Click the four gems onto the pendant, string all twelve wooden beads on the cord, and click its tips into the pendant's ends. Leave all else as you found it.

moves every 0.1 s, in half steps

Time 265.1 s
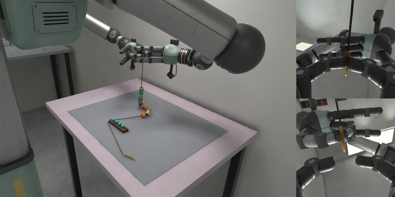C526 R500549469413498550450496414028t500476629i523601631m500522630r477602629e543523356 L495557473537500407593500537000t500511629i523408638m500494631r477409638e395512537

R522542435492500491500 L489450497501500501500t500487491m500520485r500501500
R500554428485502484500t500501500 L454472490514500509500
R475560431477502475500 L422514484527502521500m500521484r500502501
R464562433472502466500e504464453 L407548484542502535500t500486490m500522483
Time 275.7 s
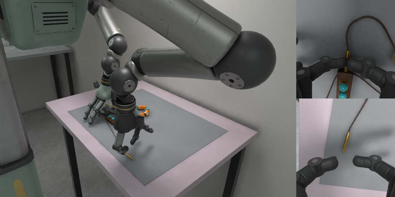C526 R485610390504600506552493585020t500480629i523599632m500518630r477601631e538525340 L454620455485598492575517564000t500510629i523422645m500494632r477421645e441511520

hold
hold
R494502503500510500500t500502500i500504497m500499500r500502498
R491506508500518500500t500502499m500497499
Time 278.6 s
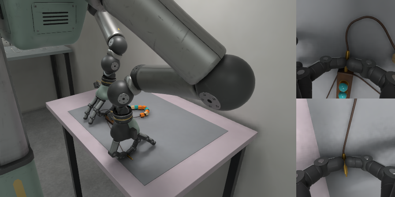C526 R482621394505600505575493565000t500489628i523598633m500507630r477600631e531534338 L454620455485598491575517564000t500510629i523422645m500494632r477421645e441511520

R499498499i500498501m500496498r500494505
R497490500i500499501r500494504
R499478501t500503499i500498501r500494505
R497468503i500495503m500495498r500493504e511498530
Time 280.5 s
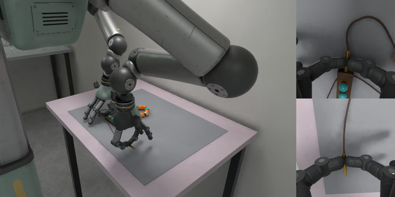C526 R485612396504600505567494574000t500489629i523582643m500506631r477581643e537531348 L454620455485598492575517564000t500511629i523422645m500494632r477421645e441511520

R510488529494424503500i500507496m500482487r500507496e547438571 Lm500499500
R503494519493414504500m500481487r500505497e542436570 Lt500501500
R499496511494412503500t500513491m500480486e535438566 Lm500498500
R498498513496412504500e520456546 Lt500505500i500498499m500494500r500498499
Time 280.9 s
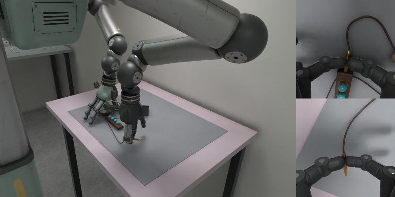C526 R486610401501600502511498599000t500489629i523588640m500506631r477588639e546518364 L454620455485598491575517564001t500512629i523422645m500493632r477421645e441511520

R500500518497414505500t500514490m500479484e508476527 L496496498t500507500i500488494m500490499r500488493
R502502520497414505500 L497488500t500510500i500486492m500489499r500484491
R503502521498412507500t500515489m500478482r500500501 L499478499497500497500t500510499i500486492m500490499r500484490
R502502520498410507500 L505460493485498481500t500506499i500487491r500488491
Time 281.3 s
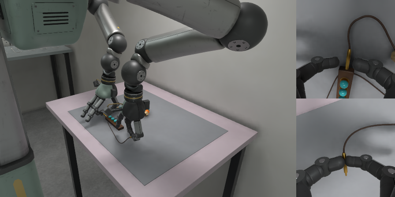C526 R487611405496600499448499585000t500489629i523589639m500506631r477589639e547514369 L454617455486599491575517564021t500521629i523408638m500482631r477406636e440509521

R502504520500412508500i500499501m500477481r500498501 L509450484471496464500i500490492r500492493
R499504523500412508500t500516488m500476480r500500499e503486524 L519464470464496454500i500494495e382500566
R496504522502412509500r500500499e501488526 L528490462466496456500i500496496e390524542
R497504521504412510500t500517487i500498501m500475479r500499501e498498518 L529502463476496468500t500500501r500498499
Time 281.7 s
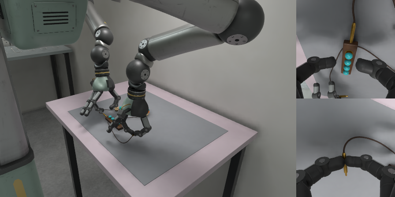C526 R487612410492600495406495535000t500490629i523588640m500506631r477588639e548512374 L459611449514594469577509563027t500524628i523400632m500479631r477399630e419509532

R499506520504412510500 L524506470487498482500i500497497
R499508520505412512500m500474477r500497502 L517504480i500496496
R495508521506414513500 Li500496496
R490510522505420512500t500518485i500499500m500473476
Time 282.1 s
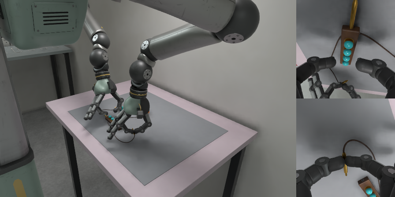C526 R487613415488599492406486470000t500490629i523586641m500506631r477586641e547512379 L463612445522591463577507563027t500524629i523400632m500479631r477397629e416513532

R486512526507428510500
R479514530505452506500t500519485i500499501m500472475r500499500e489502545
R476516530503476503500t500519484i500499501m500471474
R482512519
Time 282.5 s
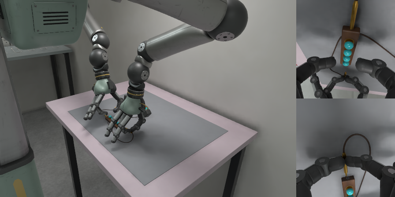C526 R483617421486599490424483437000t500490629i523585642m500506631r477584642e544513388 L463612445522590463577507563027t500524629i523401632m500479631r477397629e416513532

Rt500520483i500498501m500470472r500499501
R499498499
Rt500521483m500469471r500498501
hold
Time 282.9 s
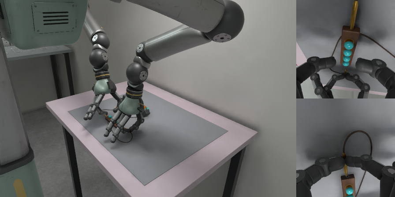C526 R482617422486599490424483437000t500490629i523584642m500507631r477583642e544513389 L463612445522590463577507563027t500524629i523401632m500479631r477397629e416513532

Rt500521482i500498501m500468469
R500500497
Rt500522481i500498501m500467467r500499501
hold
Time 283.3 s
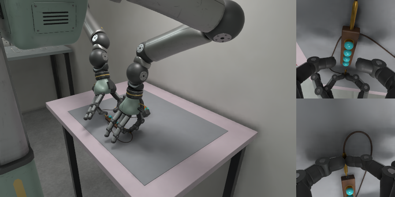C526 R482617422486599490424483437000t500490629i523582643m500507632r477582643e544513389 L463612445522590463577507563027t500524629i523401632m500479631r477397629e416513532

R499498499500498500500t500522480i500498501m500467466r500498501
Rt500523479m500466464
hold
R497500500 L502506496501502499500t500496500i500497497m500504500
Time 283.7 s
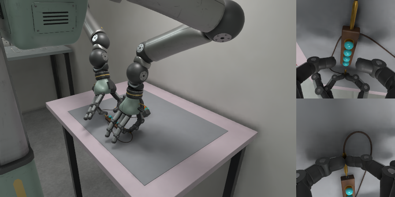C526 R482617422486599490425483436000t500490629i523581644m500507632r477580644e544513389 L463612445522590463577507563027t500524629i523401632m500479631r477397629e416513532

R496502501t500523478i500498501m500465462r500499501 L508522490501504499500t500495500m500505500
R494504503500502500500 L508528488500504500500t500495500m500505500
R491508502t500524477m500464461r500498501 L506524492t500496500m500505500
R490508504 L502516496t500497500m500504500
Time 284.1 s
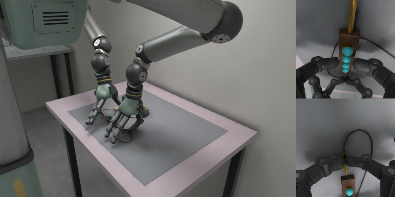C526 R481619422486598490424483437000t500490629i523579645m500507632r477579645e543514390 L464617443521591463579507561017t500519629i523401633m500484631r477397629e418516530

R491504502 Lt500497500
R494502503 L499502499t500501499
L499502499t500497497i500497498m500508496r500502502
L499502499t500492495i500501500m500515491r500505504
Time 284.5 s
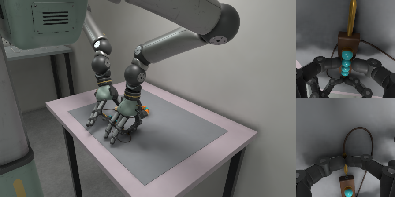C526 R480620423486598490424483437000t500490629i523579645m500507632r477578645e542515391 L464618443521591463579507562011t500517628i523401632m500488630r477398629e418517530

R499498499 Lt500489494i500504503m500518489r500506505
Lt500493497i500506505m500511494r500506505
Lt500496499i500506505m500506498r500506505
Lt500497499i500507505m500504498r500506505
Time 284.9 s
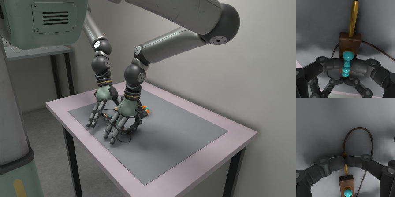C526 R480619423486598490424483437000t500490629i523579645m500507632r477578645e542515391 L464618443521591463579507562008t500516628i523406636m500490630r477404635e418517530

R497500500500502500500 L499504499t500499500i500505503m500502499r500506504
R496502504 L499510499i500502501r500502501
R493502507501502501500 L499514499i500501500r500499499
R493500507 L497518497t500500501m500502500r500500499
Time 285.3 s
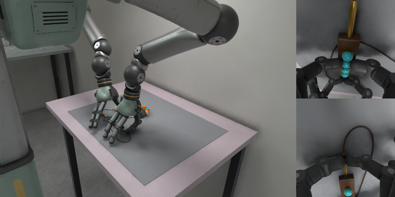C526 R479620424485598490424483438000t500490629i523579645m500507632r477578645e542516392 L465619443522590463578506562009t500515627i523411639m500489629r477409638e418518530

R494498505 L497518497t500499501m500505499r500501501
R495498507 Lt500498501i500501501m500507499r500503502
R494498508 Lt500497501m500508498
R491498511 Li500501500r500500499
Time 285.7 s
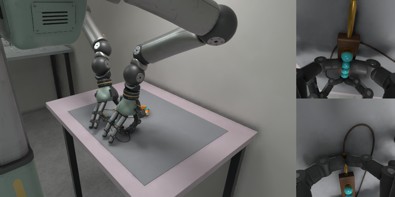C526 R479620425485598490424483438000t500490629i523579645m500507632r477578645e542516393 L465619443522590463579506562009t500515626i523411640m500488628r477411640e418518530

R489496512 Lt500496501i500500499m500509498r500500499
R488496514 Lm500510497
R488496514 Lt500495500i500500501m500511496
R488496511 Lr500501501
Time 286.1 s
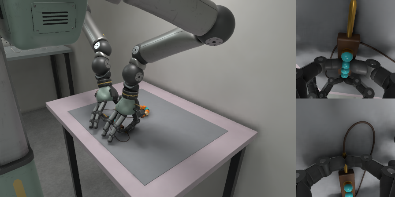C526 R478620426486598490424482438000t500490629i523579645m500507632r477578645e541517394 L465619443522591463579506562009t500515625i523411639m500488628r477411639e418518530

hold
Lt500494499i500501500m500513495r500502502
hold
Lt500493499i500501500m500514494r500503502
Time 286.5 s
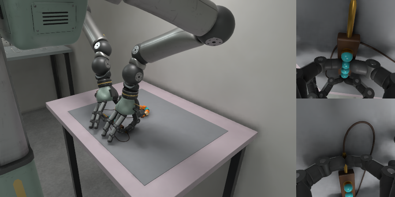C526 R478620426486598490424483438000t500490629i523579645m500507632r477578645e541517394 L465619443521591463579506562009t500515625i523411640m500488628r477413640e418518530

Li500504502m500515494
Lt500492498i500505503m500516493r500503501
Li500506503r500503501
R491496508 Li500506503m500517492r500503502
R497498503 L497514497t500491497i500506503m500518491r500503502
R500498500 L497510497
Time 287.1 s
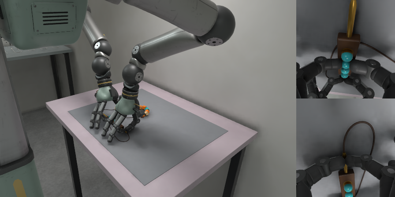C526 R478620426485598490424482438000t500490629i523579645m500507632r477578645e541517394 L465619443521591463578507562009t500515625i523415641m500488628r477418643e418518530

R499498499 L496506498
L496502498i500506503m500517492r500502501
R497498500 L497498497t500492498m500514493r500502501
L499496499t500494498i500505503m500511494r500502501
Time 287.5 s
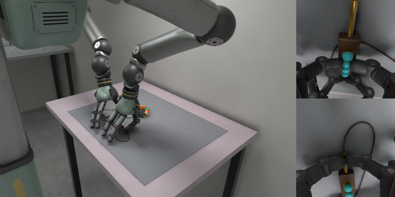C526 R478620426485598491424482438000t500490629i523579645m500507632r477578645e541517394 L464618443521591463578507562008t500515627i523418643m500489630r477420644e418518530

Lt500496499i500504502m500508496
R499498501 Lt500497499m500506497
Lt500498499i500502501m500504498
Lt500499500i500498499m500503499r500498499
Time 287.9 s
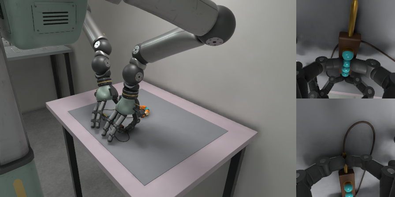C526 R478620426485598491424483438000t500490629i523579645m500507632r477578645e541517394 L464618443521591463578507562008t500515628i523421644m500489630r477421645e418517530

Li500495498m500502500r500495497
R497500500t500514490m500477482 Li500498499m500501500r500498499
Rt500501500m500499500 L499502499t500499500i500502501r500502501
Rt500499500m500501500 Lt500501500m500500499
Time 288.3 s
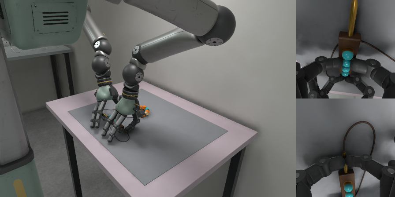C526 R478620426485598491424483438000t500490630i523579645m500506632r477578645e541517394 L464618443521591463578507562009t500516628i523419643m500489630r477419644e418517530

hold
R499498499t500499500 L499500499t500502500m500499500
Rt500498500m500502500 Lt500502500m500499500
Rt500495500i500502499m500505500r500502499 L499500499t500506500i500500499m500494500r500499499
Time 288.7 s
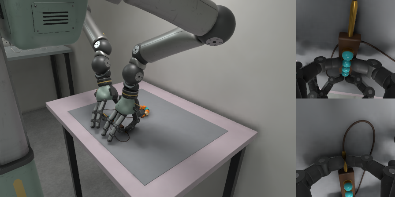C526 R478620426485598491424483438002t500488630i523579645m500508632r477578645e541517394 L464618443521591463578507562012t500517628i523420644m500487630r477421645e418517530

Rt500493499i500512493m500508499r500513493 Lt500510500i500489493m500489500r500488493
Rt500491499i500514492m500510499r500516491 Lt500510501i500488493m500491500r500486492
Rt500490500i500514492m500511499r500516490 Lt500509502i500482488m500495501r500486492
R499494499t500493500i500512492r500512491 L499494499t500502501r500488491
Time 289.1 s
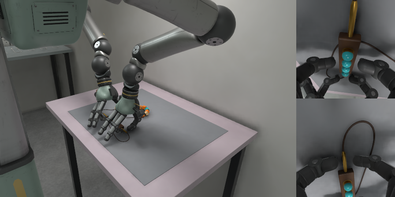C526 R478620426485598491424483438023t500479629i523595636m500519631r477595636e541517394 L464618443521591463578507562031t500527629i523405634m500478630r477405636e417517530

R499486499i500509493r500509493 L499484499t500498500i500491493r500491493
R502464496i500506495 L493464507t500496500i500496498r500496496e498472513
R508436490r500503497 L482440519501500501500i500498499r500496496
R514424485499500499500 L470434535508502512500i500499499r500497497
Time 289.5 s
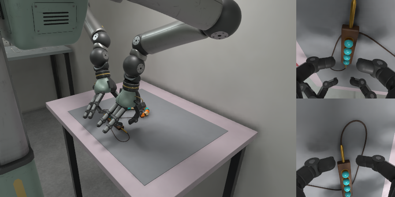C526 R479610425485598491424483438029t500476629i523602630m500522631r477601631e543512393 L462609446520591464578507562029t500524629i523398630m500478631r477400631e416512533

R520428477r500501499 L458444549520504525500i500499499
R521442476499500499500i500501499r500502498 L455458554528504537500
R521452476499500499500e516452485 L457464557530504540500e576432480
R515468484r500504496e510456496 L463470552528504534500e565442479
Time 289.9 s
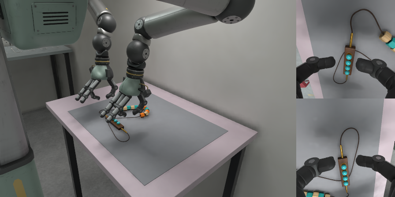C526 R484598420487599490423483438029t500476629i523602630m500522631r477599632e548502388 L452600459496598482578515561028t500524629i523397629m500478631r477398630e426497532

R505486493r500504496 L468476542520502525500
L474484528512502516500
hold
hold
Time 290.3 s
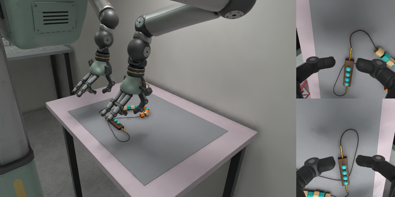C526 R484597420487599490423483438029t500476629i523601630m500522631r477599632e548499388 L448597464486598489577517562028t500524629i523397629m500478631r477398630e431492531

L499500499
hold
hold
hold
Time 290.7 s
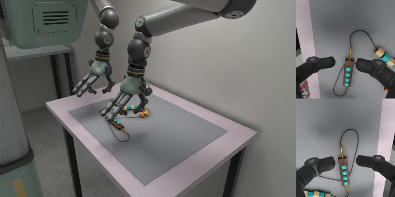C526 R484597420486599490423483438029t500476629i523601630m500522631r477599632e548499388 L448597464486598489577518562028t500524629i523397629m500478631r477398630e431492531

hold
hold
hold
hold
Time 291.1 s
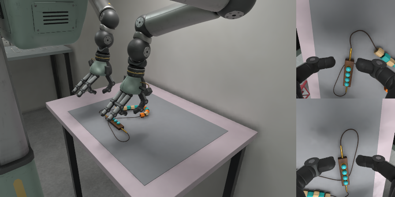C526 R484597420486599490423483438029t500476629i523601630m500522631r477599632e548499388 L448597464486598489577518562028t500524629i523397629m500478631r477398630e431492531

hold
hold
hold
hold
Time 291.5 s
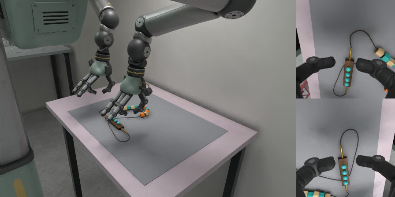C526 R484597420486599490423483438029t500476629i523601630m500522631r477599632e548499388 L448597464486598489577518562028t500524629i523397629m500478631r477398630e431492531

done
